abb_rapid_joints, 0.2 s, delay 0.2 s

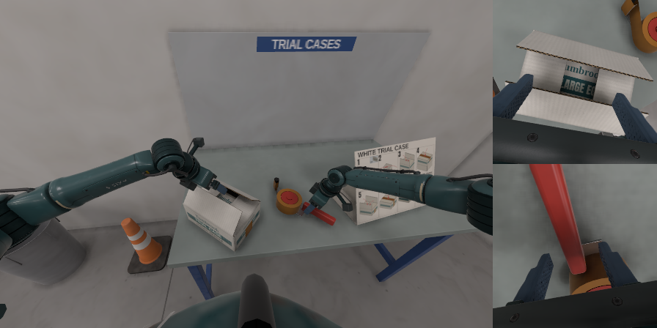R joints 80 40 -112 71 98 -48 -22, 560 -248 45, 16 19 -97, -77 63 0, 60. L joints 64 47 -68 114 -121 74 33, 504 142 215, 44 -24 -87, -49 -87 0, 104. Torso joints 448. Base. Camera 116 4 609, 79 3 -62, 4 -100 0
T_ROB_R: MoveAbsJ [79.9,39.7,-111.6,71.1,97.6,-47.6,-21.6], vmax, fine, tool0;
T_ROB_R: g_MoveTo 60.3;
T_ROB_L: MoveAbsJ [64.2,47.4,-67.8,113.6,-121.2,73.8,33.3], vmax, fine, tool0;
T_ROB_L: g_MoveTo 103.9;
Set_torso [448.2];
Set_base [0.0,0.0,0.0];

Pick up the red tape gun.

T_ROB_R: MoveAbsJ [76.8,36.8,-111.7,66.6,98.2,-45.3,-23.3], vmax, fine, tool0;
T_ROB_L: MoveAbsJ [64.2,47.4,-67.8,113.6,-121.1,73.7,33.2], vmax, fine, tool0;
Set_base [0.1,0.0,0.0];
